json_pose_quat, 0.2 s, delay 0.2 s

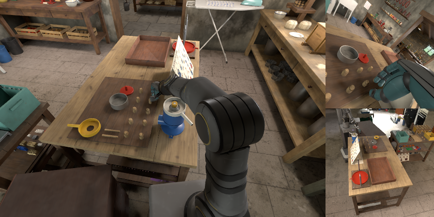R 550 136 226, 14 14 -98, 94 29 18, 16, tips 13 25 105, 17 53 106, 4 54 105. Base. Head -6 49. Camera 17 151 740, 66 -7 -75, -10 -99 0
{"arm": {"position": [0.550, 0.136, 0.226], "rotation": [0.015, 0.586, 0.804, 0.098], "gripper": 0.016, "thumb": [0.013, 0.025, 0.105], "index": [0.017, 0.053, 0.106], "middle": [0.004, 0.054, 0.105]}, "base": [0.000, 0.000, 0.000], "head": [-0.101, 0.852]}

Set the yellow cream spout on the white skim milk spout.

{"arm": {"position": [0.512, 0.224, 0.199], "rotation": [0.028, 0.432, 0.892, 0.133], "thumb": [0.013, 0.025, 0.104], "middle": [0.004, 0.055, 0.105]}}
